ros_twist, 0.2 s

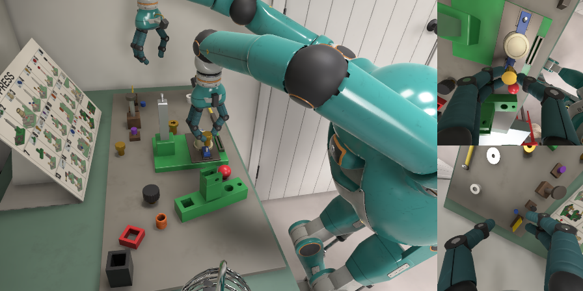R 613 -439 205, -1 0 -100, 78 63 -1, 51, tips 0 -35 145, 12 34 146, -12 34 146. L 482 -128 114, -1 0 -100, -96 -29 1, 18, tips 0 19 145, 12 -17 146, -12 -17 147. Base. Camera 603 552 599, -17 -78 -61, -98 18 5

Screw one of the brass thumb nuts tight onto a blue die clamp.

right_twist: {linear: {x: 0.000, y: 0.000, z: 0.000}, angular: {x: 0.00, y: 0.00, z: 0.00}}
right_gripper: {position: 0.051}
right_thumb: {thumb_x: 0.000, thumb_y: 0.000, thumb_z: 0.000}
right_index: {index_x: 0.000, index_y: 0.000, index_z: 0.000}
right_middle: {middle_x: 0.000, middle_y: 0.000, middle_z: 0.000}
left_twist: {linear: {x: 0.000, y: -0.002, z: -0.018}, angular: {x: 0.00, y: 0.00, z: 0.00}}
left_gripper: {position: 0.004}
left_thumb: {thumb_x: 0.000, thumb_y: 0.000, thumb_z: 0.000}
left_index: {index_x: 0.000, index_y: 0.000, index_z: 0.000}
left_middle: {middle_x: 0.000, middle_y: 0.000, middle_z: 0.000}
cmd_vel: {linear: {x: 0.000, y: 0.000}, angular: {z: 0.00}}
